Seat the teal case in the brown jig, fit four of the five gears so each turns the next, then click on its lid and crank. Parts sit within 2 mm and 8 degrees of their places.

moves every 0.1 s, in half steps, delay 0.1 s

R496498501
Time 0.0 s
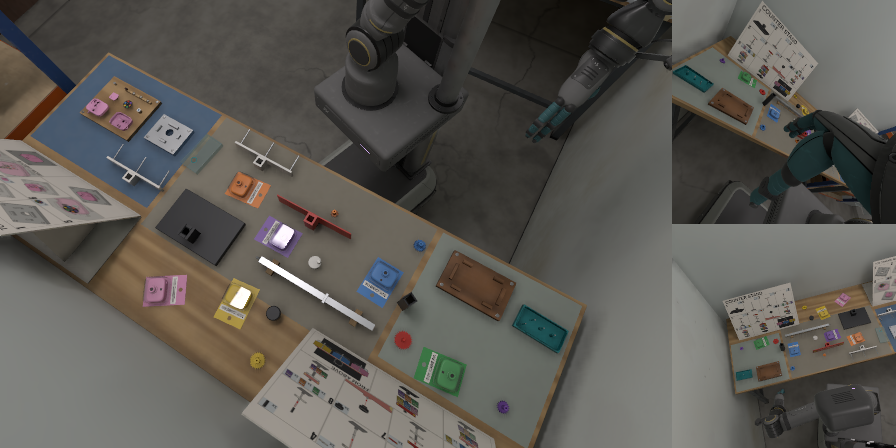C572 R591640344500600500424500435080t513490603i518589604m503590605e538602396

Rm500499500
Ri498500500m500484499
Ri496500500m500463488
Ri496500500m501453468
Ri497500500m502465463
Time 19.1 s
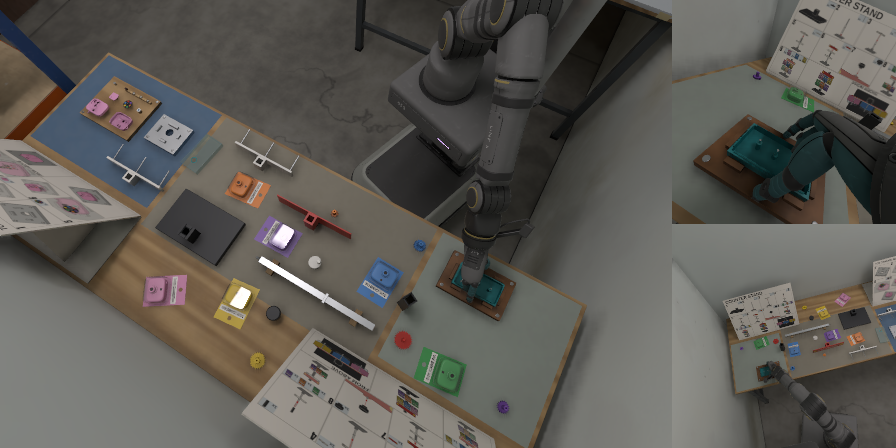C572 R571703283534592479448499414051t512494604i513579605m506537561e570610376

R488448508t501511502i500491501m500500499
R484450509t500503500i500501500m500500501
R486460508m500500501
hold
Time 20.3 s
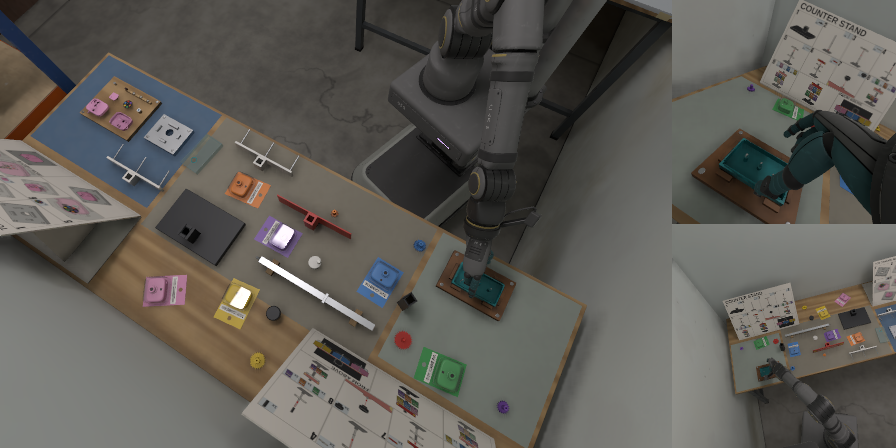C572 R569691284533592479448499414050t513497605i513582605m506537563e567605382

hold
hold
hold
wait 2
R486486510499506498500t500508501i500491500
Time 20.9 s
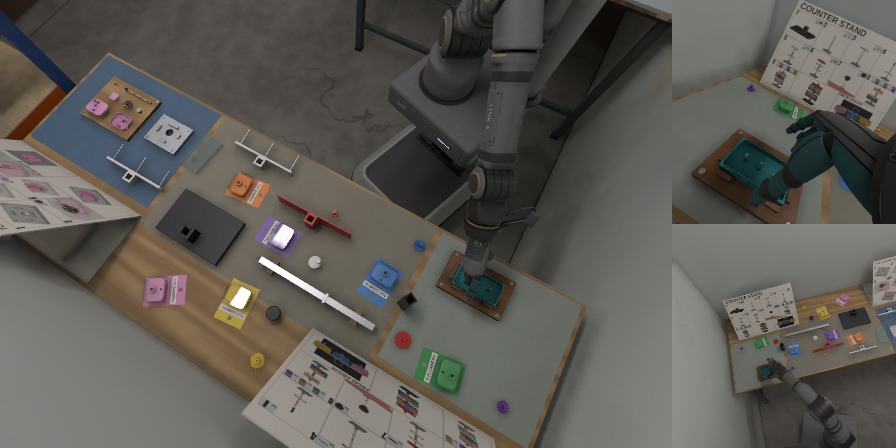C572 R569692284533592479448499414060t512490603i513589604m506537563e567605382

R470474519497512497500t500512497i500485492
R444476538496524495500t500514492i500484488
R422486553496534495500t500512487i500489488
R408496563496542493500t500510489i500490494
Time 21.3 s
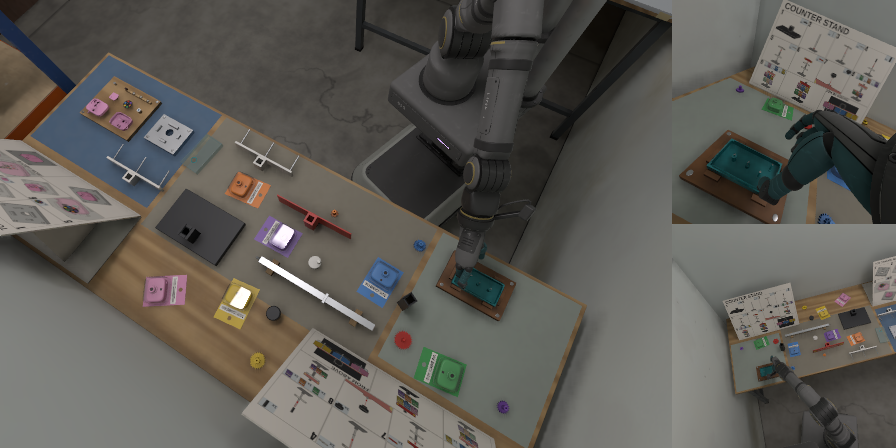C572 R563688288533591475441499419037t513504599i513571595m506537563e567603386

R403498565494544493500t501511494i501490499
R401498565494544493500t501510498i502489500
R401500565494544495500t501511499i500495500
R398500564493546496500i500497500
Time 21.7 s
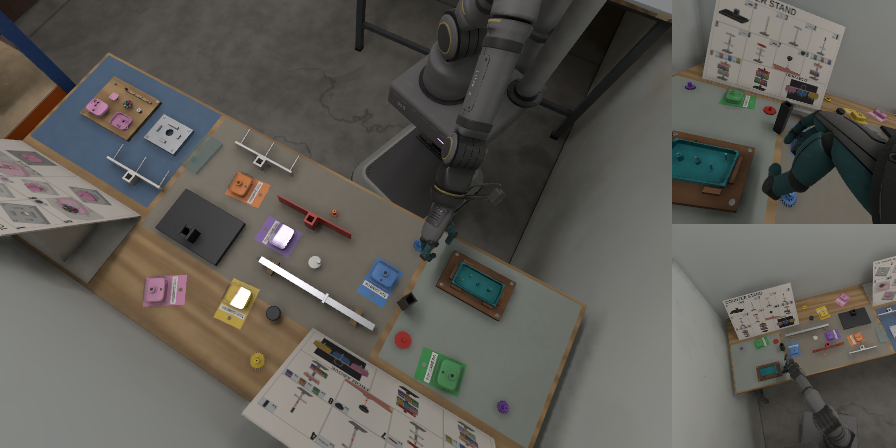C572 R549688297530589465425499434020t514515591i514560592m506537563e570600393

R398500562493546496500t499498499i500498499m500500499
R396500558493546496500t499494500i500498500
R396500556493544496500t500499500i500498500
R395500553493544498500t501503500
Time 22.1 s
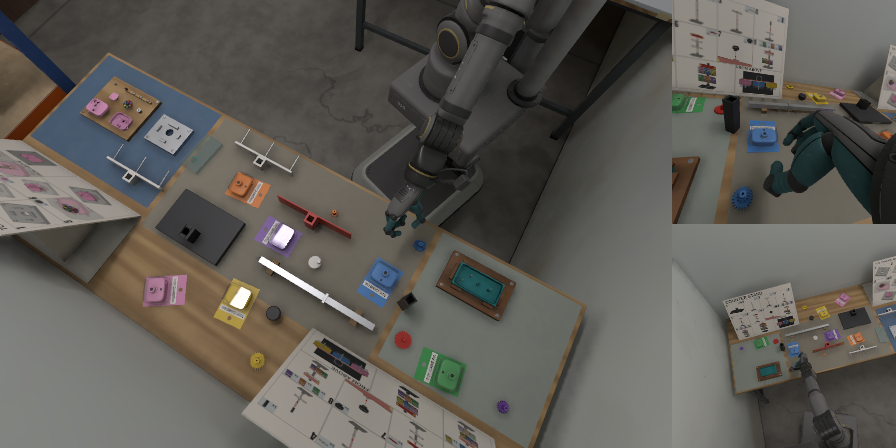C572 R529688309520586453408500460017t513517590i514556592m506537562e573599396

R395500553491544498500t501504500m500500501
R398500556491546498500t501504500
R402500563491546498500t500503499i500496498m499500500
R406500570492546500500t500501500i500499500
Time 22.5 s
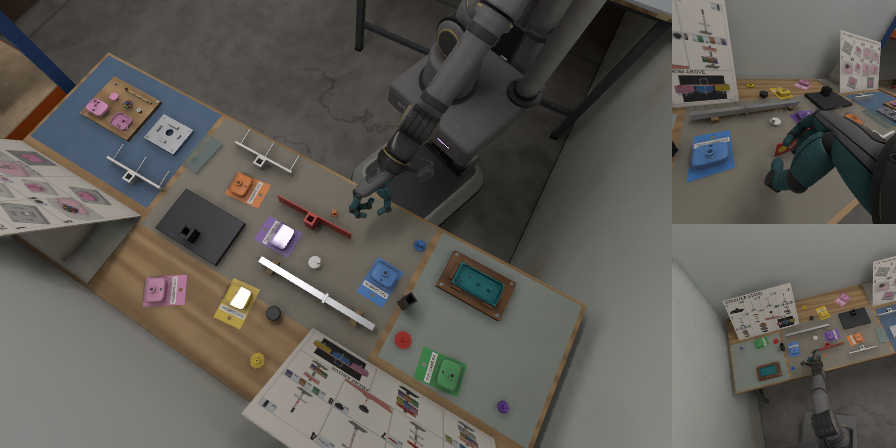C572 R512688318508583445401500485011t514522590i514555592m506537563e574600394

R412504575492544500500t500501500i500498500
R423526571494538500500i500502501e501516462
R437548561494532500500e488524447
R459566537496520501500e482528441
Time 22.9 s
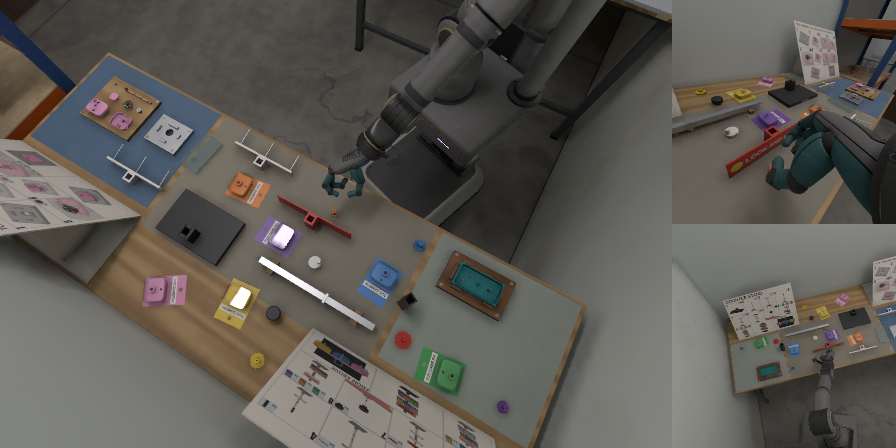C572 R497690330494580441400500510009t514523590i515554592m505537562e575601390

R480566518e481530443
R493548506500504500500e487522462
R499524502
hold
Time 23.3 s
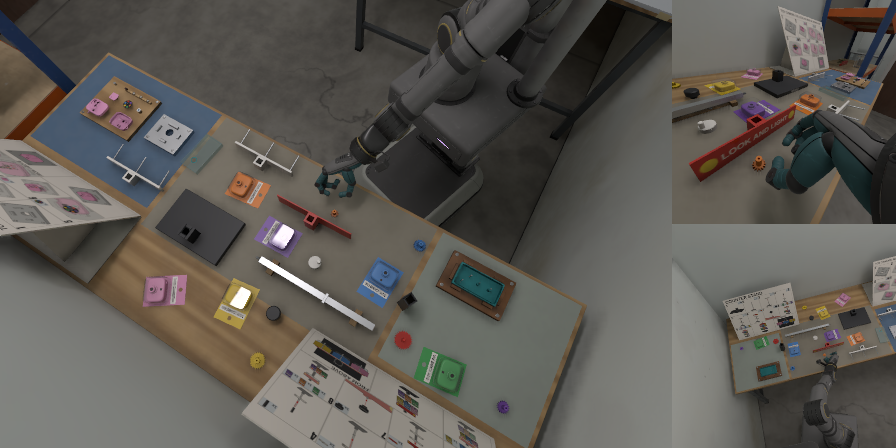C572 R493700334490580440401500516010t514524590i515555592m505537562e572606381

hold
hold
R497510484
R495522470
R496530466
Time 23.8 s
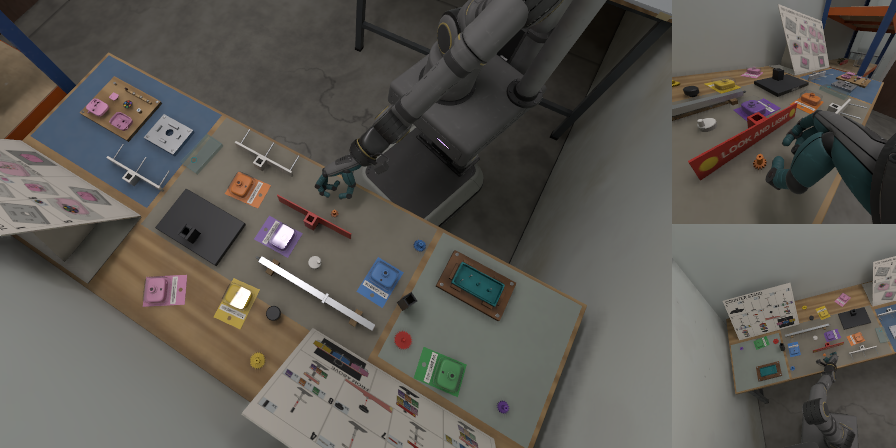C572 R493701332490580440401500516010t514524590i515556592m505537562e572607380

R497530470
R497526476
R496524480
R497516489
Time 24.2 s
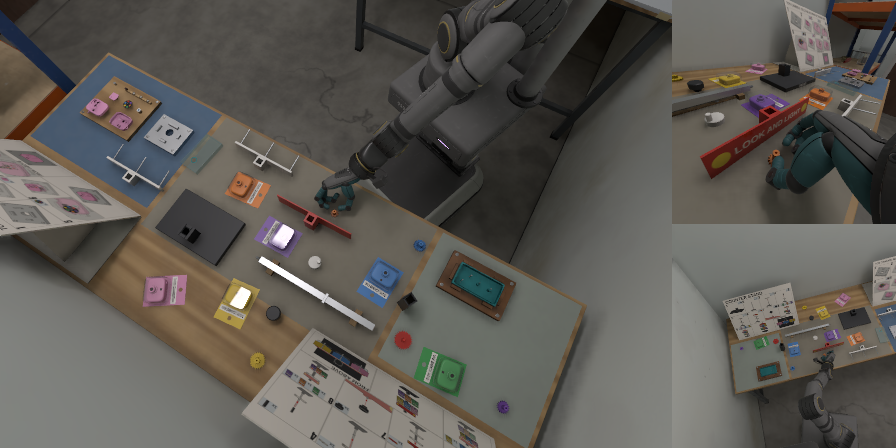C572 R493706327490580440401500517010t514524590i515556592m505537562e571611374

R498508494
hold
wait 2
Rt500505500i500495500
hold
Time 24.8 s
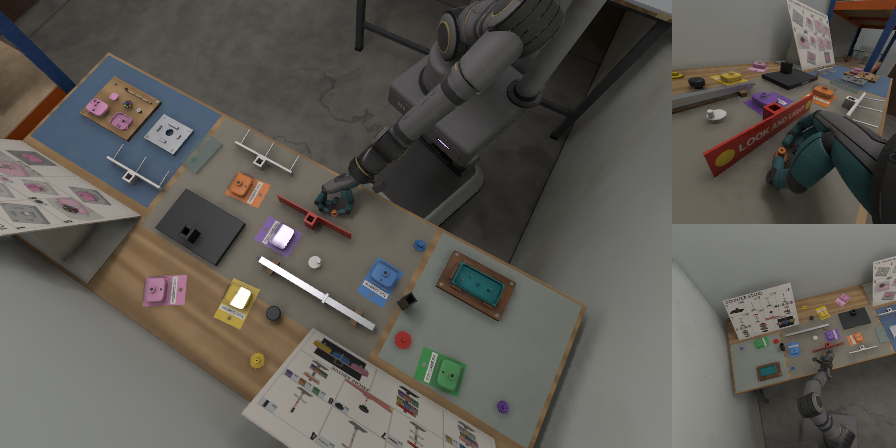C572 R492708326490580440401500517010t514524590i515556592m505537562e571613371

Ri500495500
Ri501495500m501500501
Ri501494500
Rt500501500i500494499
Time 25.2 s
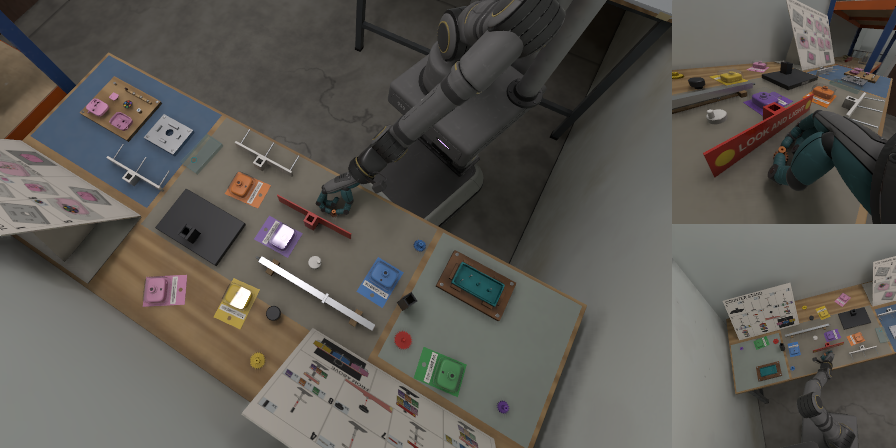C572 R492708326490580440401500517002t514528590i515550592m505536562e571613371

Rt500498500i500499499
Rt501501499i501498498m500500499
Rt501502498m500500497
Rt500504499i500497499
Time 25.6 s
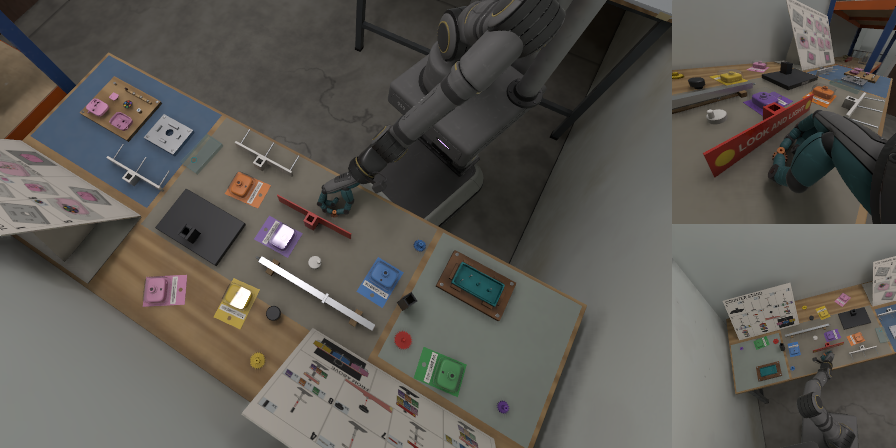C572 R492708326490580440401500517001t514527590i516547591m506536562e571613371

Rt500503499m500500497
Rm500500497
hold
Rt501503499m500500498
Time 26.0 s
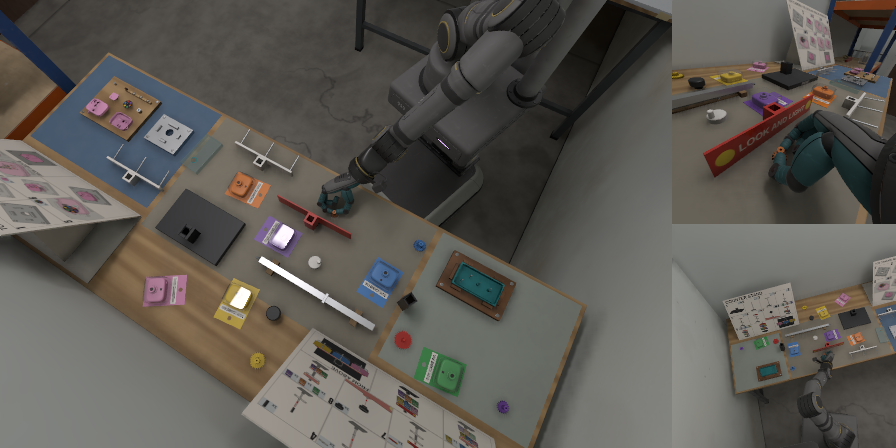C572 R492708326490580440401500517000t514529590i516546592m506537559e571613371

Ri501497499m500500498
hold
R498496501
R498478501
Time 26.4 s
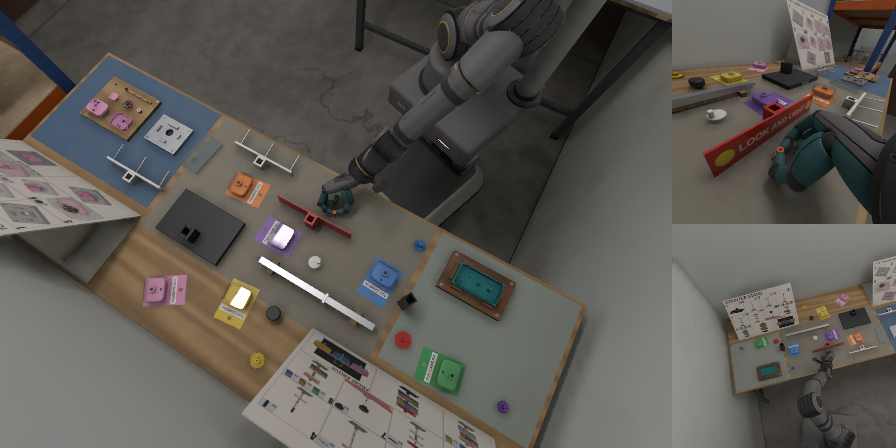C572 R492708326490580440401500517000t515529590i516546592m506537556e571613371

R498454501
R500426500
R504408499500498500500
R519404488500488500500
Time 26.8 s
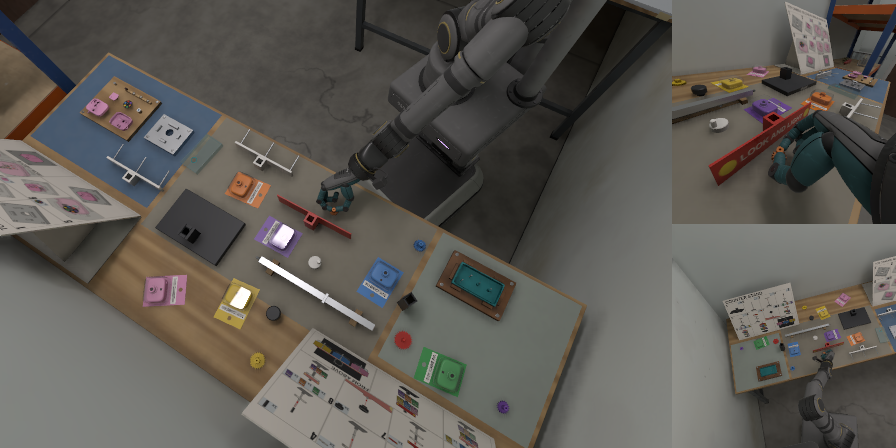C572 R492701326490580440401500517000t515529590i516546592m506537556e572610376

R539412476500478500500
R558442464500466500500
R572472455500458500500
R579492451500454500500
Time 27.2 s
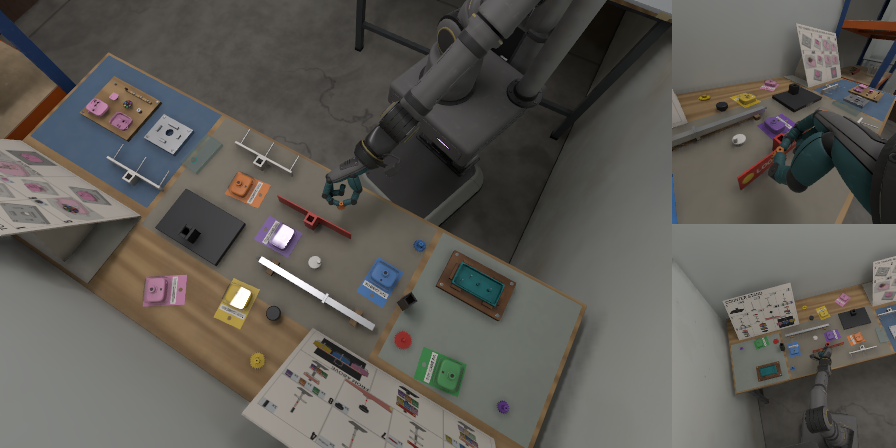C572 R498687322496580440400500506000t515529590i516546592m506537556e575602388

R583498448500452500500
R583498450498452501500
R583498450498452501500
R585496449498452501500
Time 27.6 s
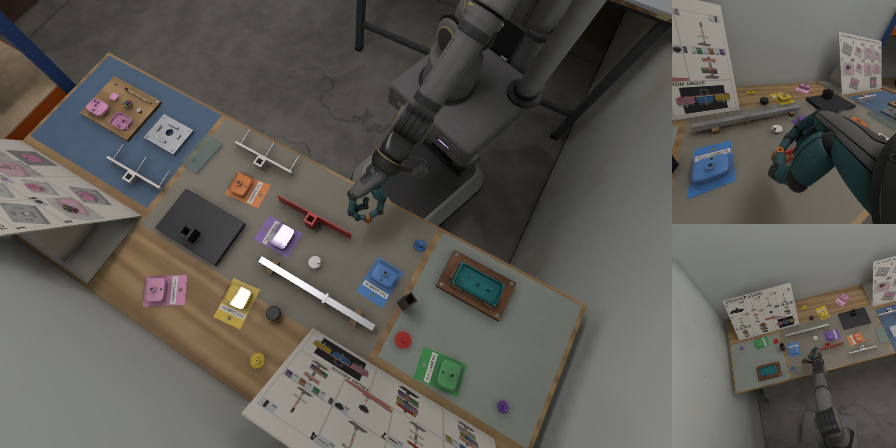C572 R513686314512580441402499478000t515529590i516546592m506537556e570599395

R587496449499452498500
R587498449499452498500
R585498449499452498500e482504489
R585500449499452498500
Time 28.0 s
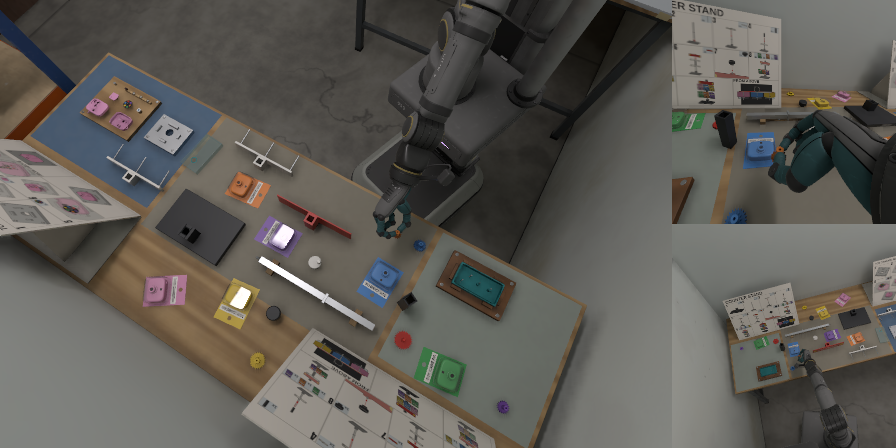C572 R528686305528580447412499452000t515529590i516546592m506537556e565599396

R587500449499452498500
R585502449499452498500
R584500447499452498500
R584502447500452500500
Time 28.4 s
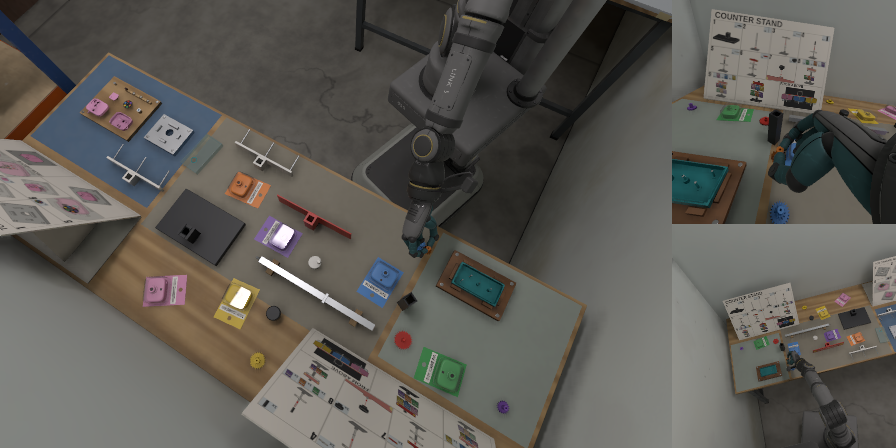C572 R543685296542580456429499429000t515529590i516546592m506537556e562600393

R583504448500452500500
R576524454498456501500
R563548460498462499500
R541566475498476499500
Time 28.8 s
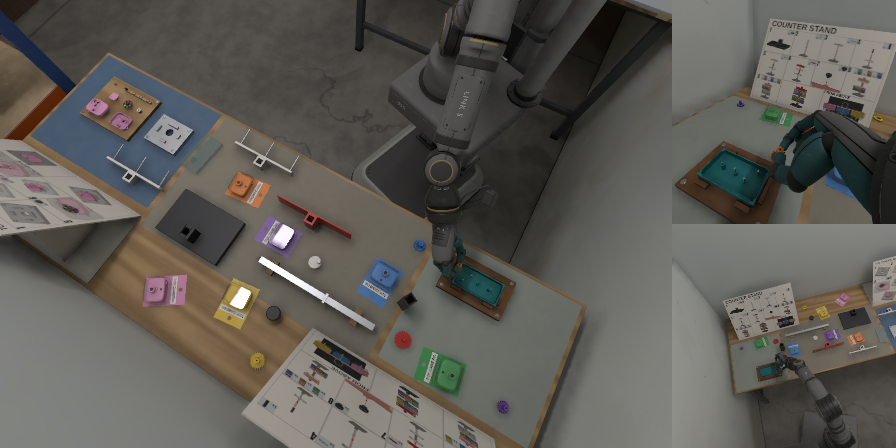C572 R558687287552580470452499413000t515529590i516546592m506537556e561604385

R519568488
R504548499
R498524501500500500500
hold
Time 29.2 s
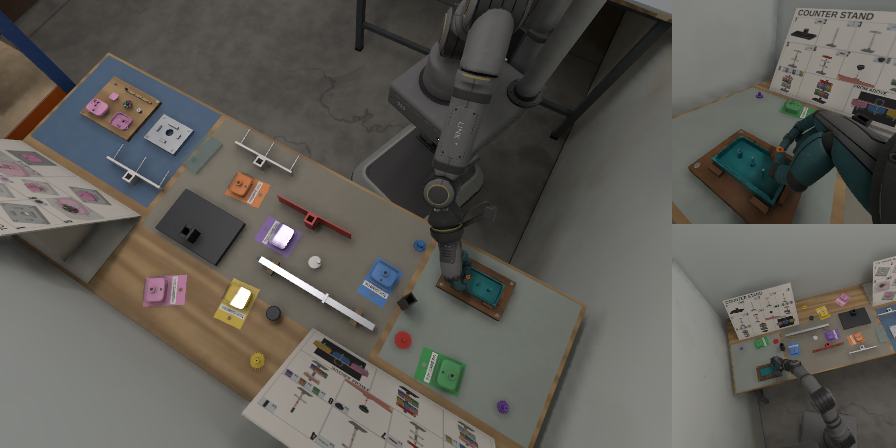C572 R563697284556579475461498408000t515529590i516546592m506537556e559609377

hold
hold
R498498501501500502500
R496498501503500503500
R496500501504500505500
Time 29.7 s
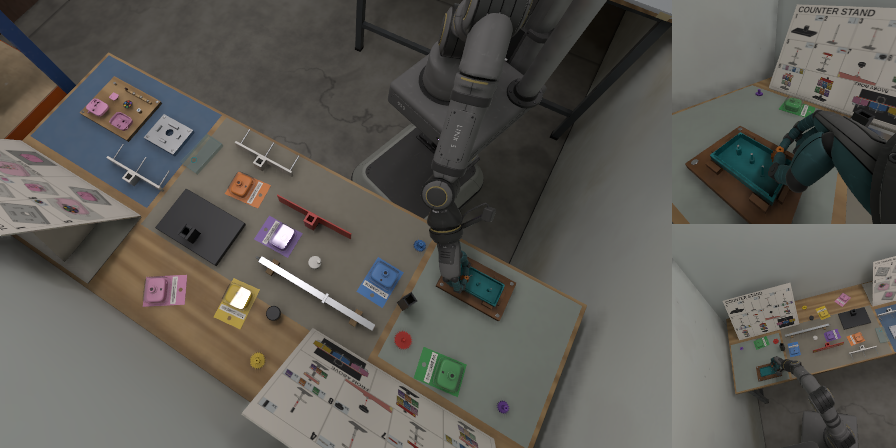C572 R563698284555580475461498408000t515529590i516546592m506537556e559610376

R496500501504500505500
R498500501
R498502501
R498504501
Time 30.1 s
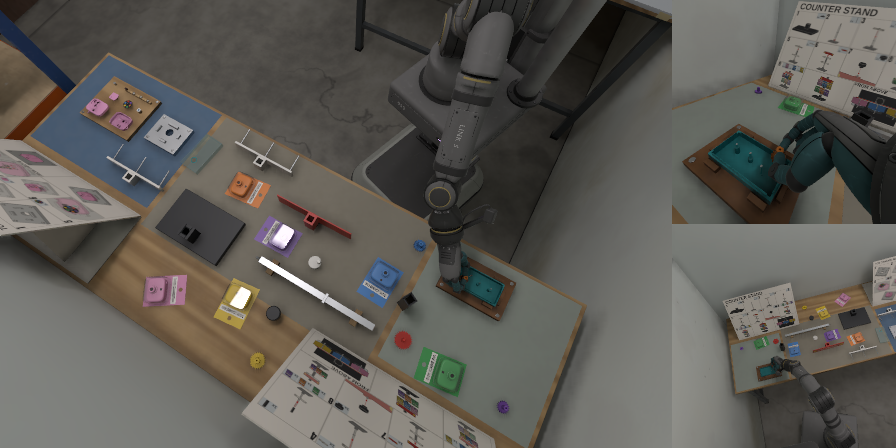C572 R563699284553582477461499408000t515529590i516546592m506537556e559610376

R498506501
R498506501
R499506502
R499504502
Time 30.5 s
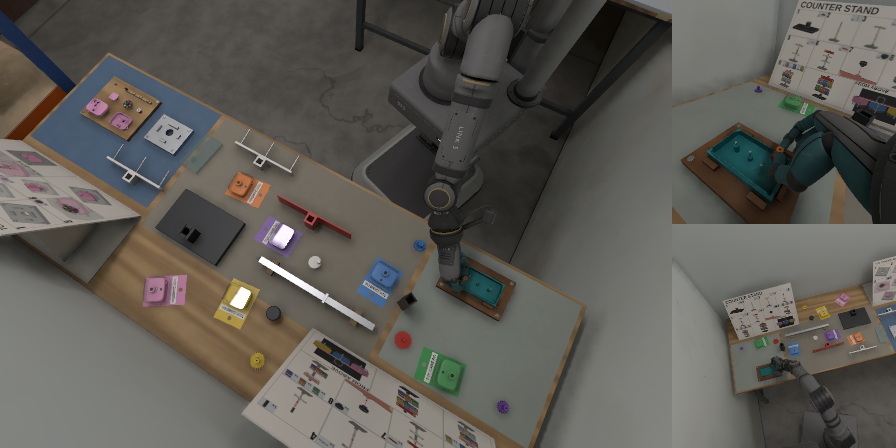C572 R563700284553582477461499408000t515529590i516546592m506537556e559610376

hold
R498500501
hold
hold
R498506501
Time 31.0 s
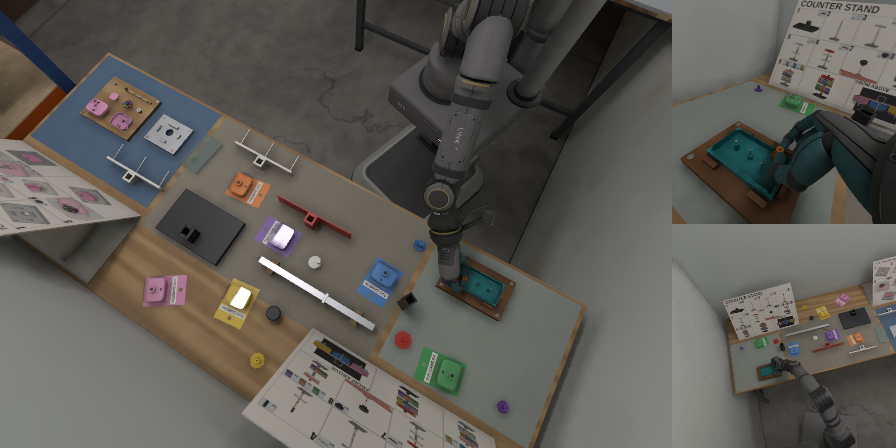C572 R563700284553582477461499408000t515529590i516546592m506537556e559610375

R498512501
R498516501
R498516501498500501500
hold
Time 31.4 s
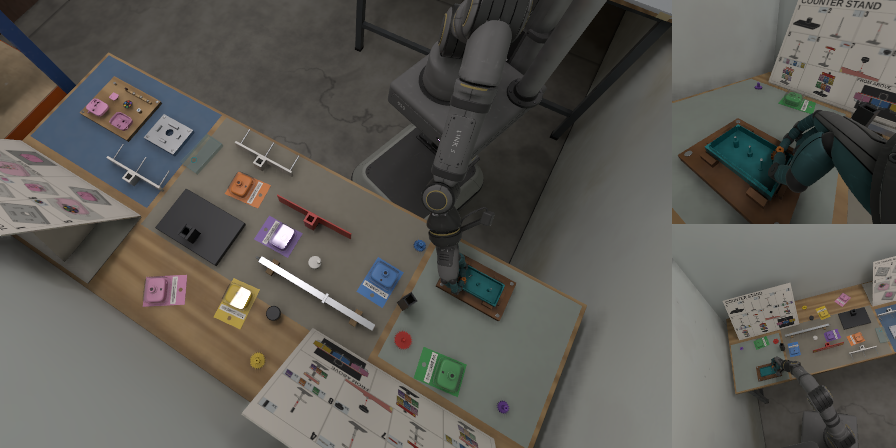C572 R563702284553582477461499408000t515529590i516546592m506537556e559611374

R499506502
hold
hold
hold
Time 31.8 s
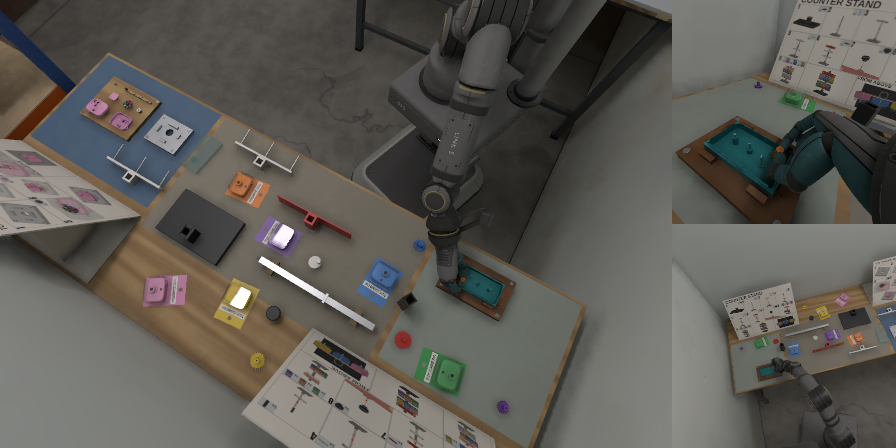C572 R563704284553582476461498408000t515529590i516546592m506537556e559612374

Rt500503499i500498499
Rt500501500i500499500
Rt500499500i500501500
Rt500498500i500502500
Rt500498500i500502500
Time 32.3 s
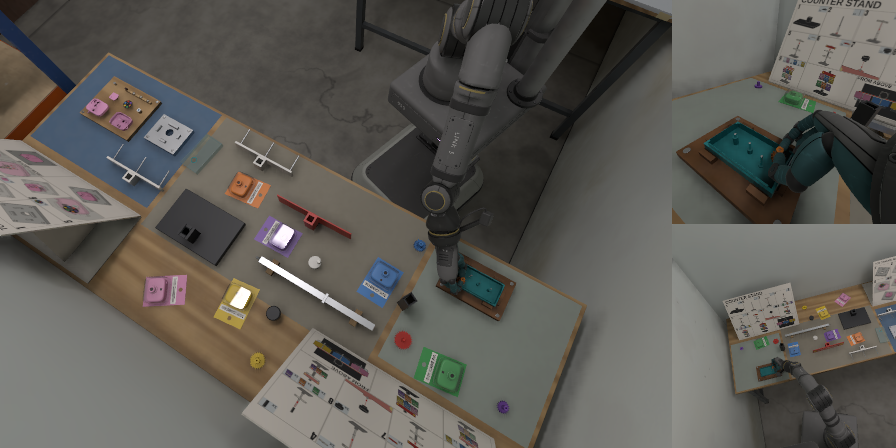C572 R563704284553582476461498408001t515528590i516546592m506537556e559612374

Rt500497500i500503500
Ri500504500
Rt500499500i499505501
R498494499t500501500
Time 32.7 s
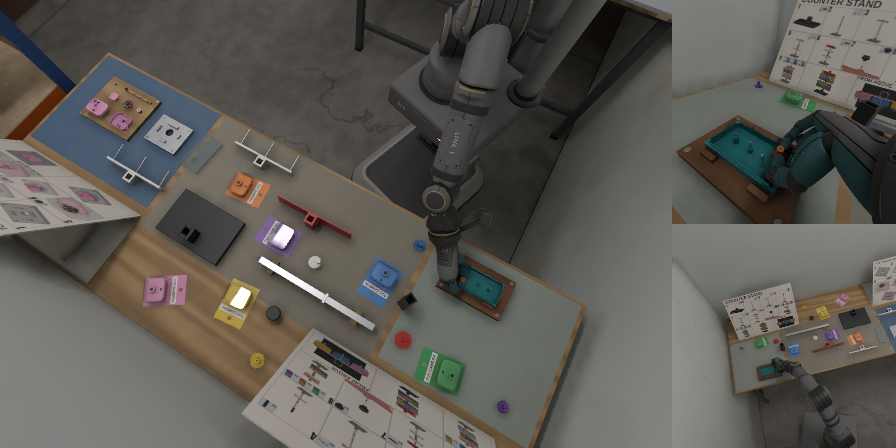C572 R563704284553582476461498408004t515525590i516548591m506537556e559612374

R498478499e507492508
R496458499i500505502
R488446508499498498500i500505501m500500501
R475444522498498494500i500501499m500500504
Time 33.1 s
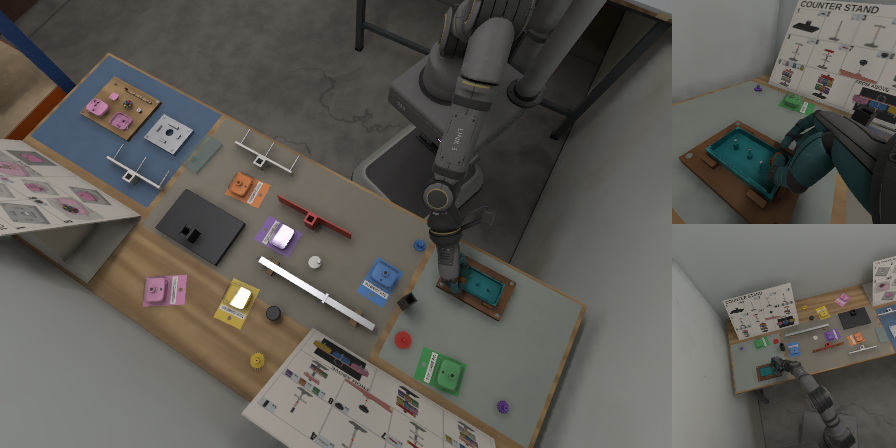C572 R563700284553582476461498408005t515526590i516552592m506537556e560611375

R451462544497496490500m500500505
R425480564496496487500m500500504
R408494578495494483500m499500503
R404500583496494480500
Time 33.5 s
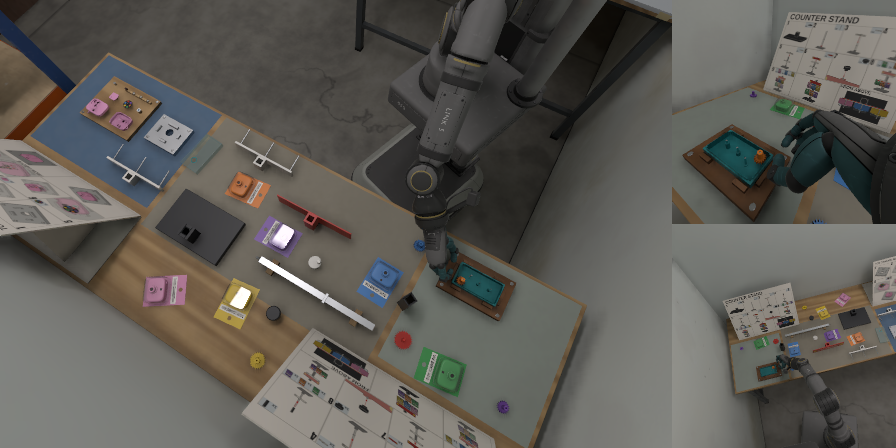C572 R554694292557578476463499407005t515526590i515553591m506536561e558607381

R406506583497494482500m500500501
R413512578497494482500
R438530556
R464544532
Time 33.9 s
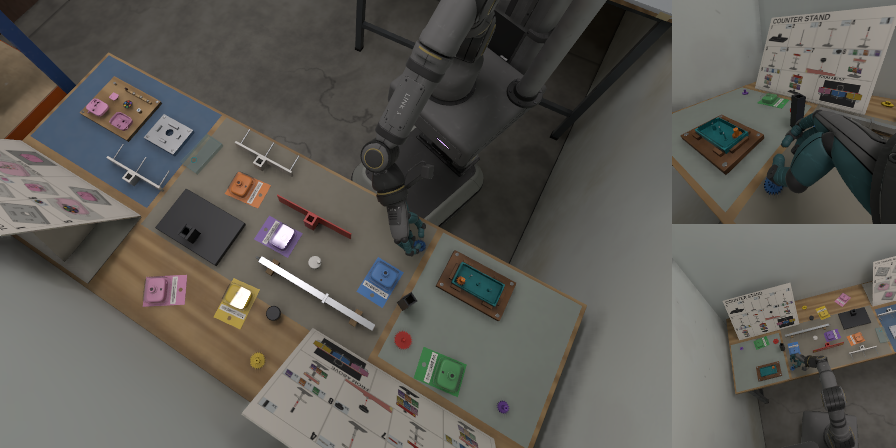C572 R539695305566571476466500406005t515526590i515553591m505536562e550607384

R484536511499498498500
R495520504
hold
hold
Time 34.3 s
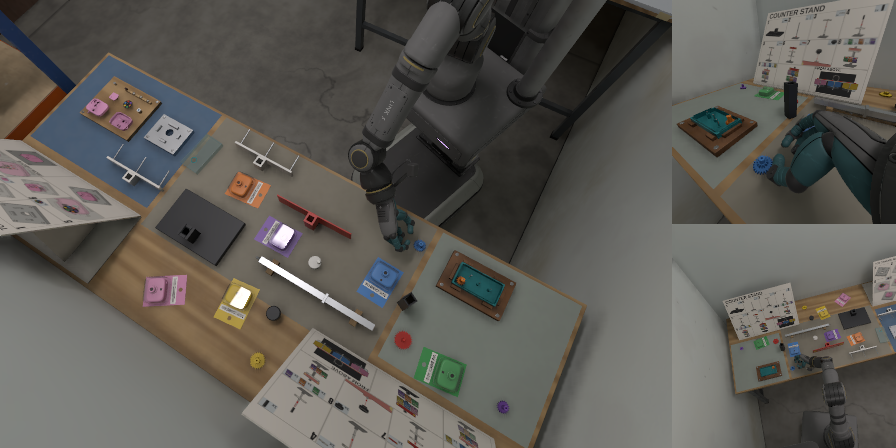C572 R536700308567570476467500406005t515526590i515553591m505536562e546610381

hold
R515508493t500497500i499503500
R528518489499500498500
R534526488
R530526489
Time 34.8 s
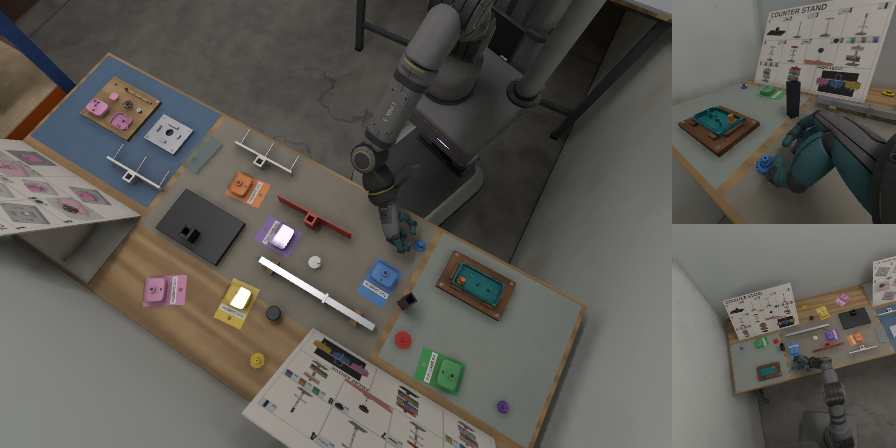C572 R538701307568570476467500406008t515525590i515555591m505536562e546610380

R524524491
R519524494
R511516497
R506508498
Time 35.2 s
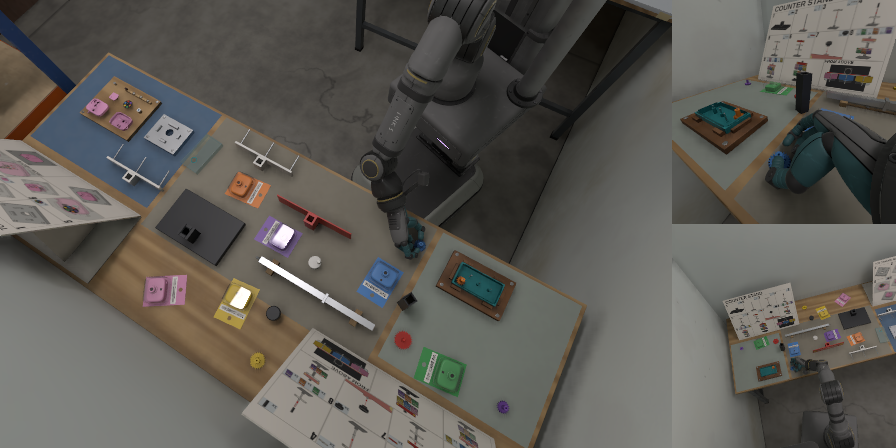C572 R543706305568569476467500406009t515524590i515556591m505536562e546612378

hold
hold
hold
Rt500505500i501495500
hold
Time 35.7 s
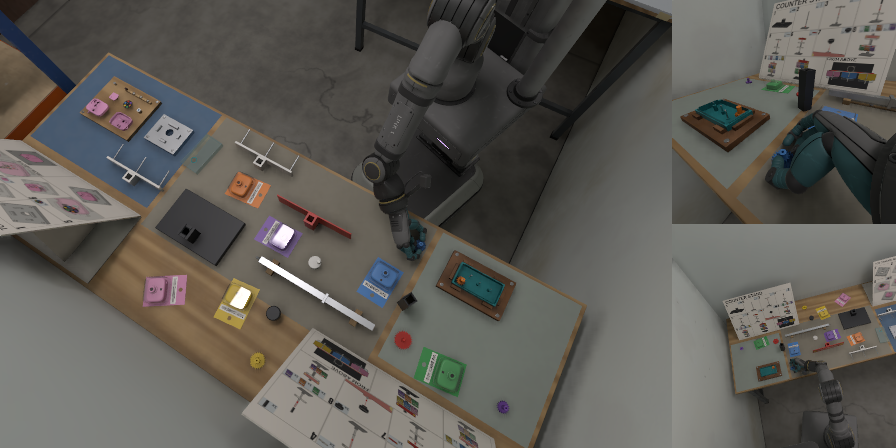C572 R544707305568569476467500406009t515524590i515556591m505536562e546613377

hold
Ri500495500
Ri500495500
Ri500495500
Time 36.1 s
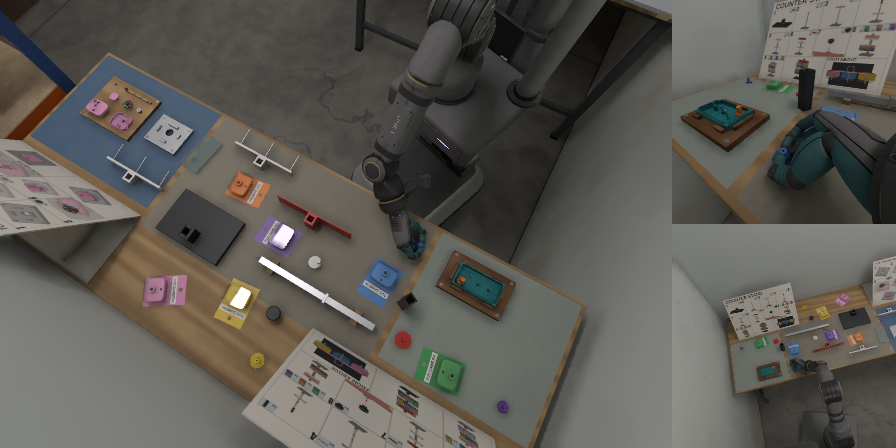C572 R544707305568569476467500406002t515528590i515550591m505536562e546613377

Rt500498500i500499500
Rt500501499i500498499m500500499
Rt500502498i500498498m500500497
Rt500504499i501497498
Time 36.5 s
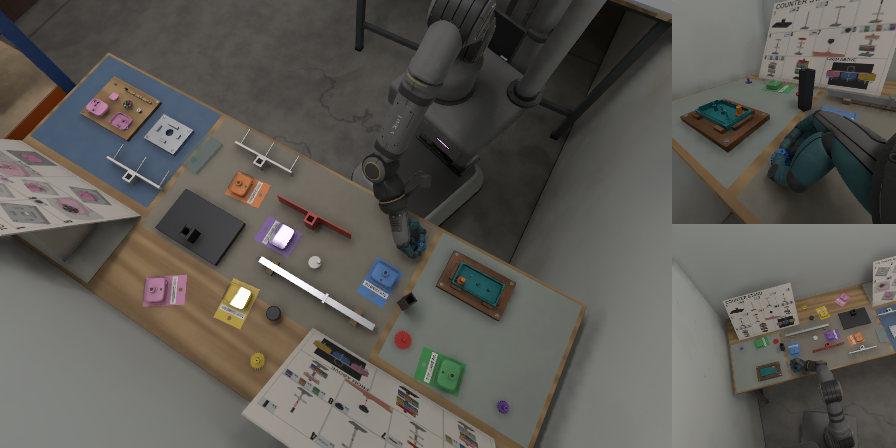C572 R544707305568569476467500406002t515527590i515547592m506536562e546613377

Rm500500497
Rm500500497
hold
Rm500500498
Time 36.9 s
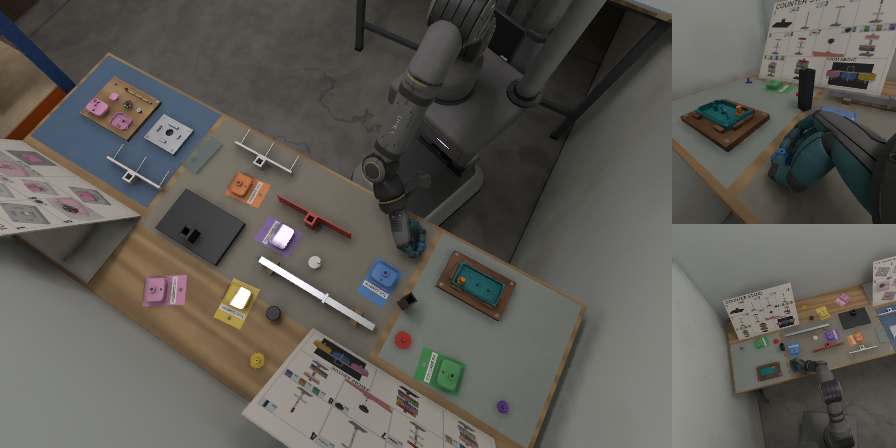C572 R544707305568569476467500406001t515528590i516547592m506536557e546613377

R498496501
R498478501
R498454501
R500428500500502500500
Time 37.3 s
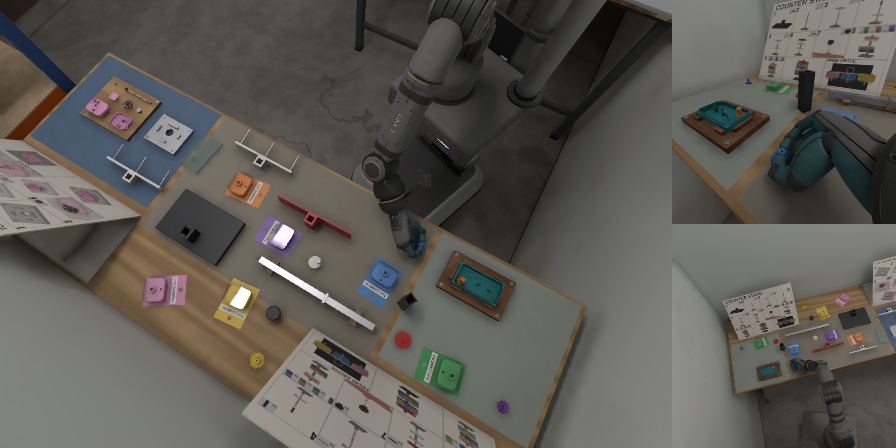C572 R544705305568569476467500406001t515528590i516547592m506536556e546612378

R504414499500506500500
R512424492500518500500
R523446485500530500500
R531472478500540500500
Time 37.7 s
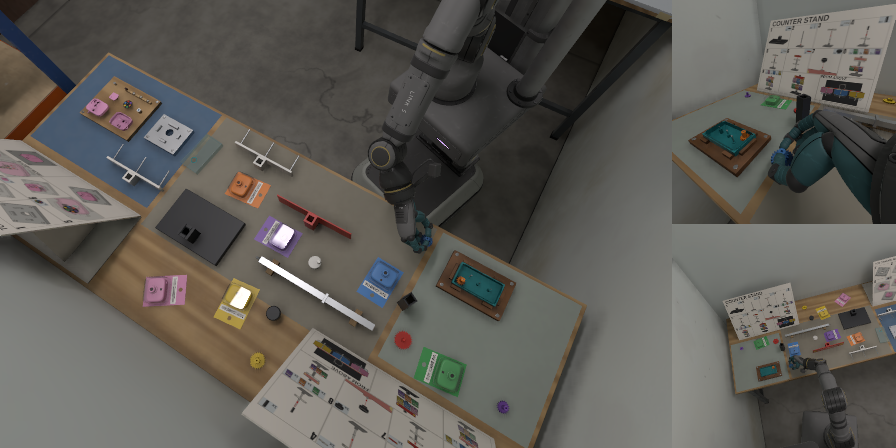C572 R545693304566570472461500408001t515528590i516547591m506536556e551606385

R535488477500546500500i500497499
R535498477502546499500
R535500479502546499500
R535500479502546499500
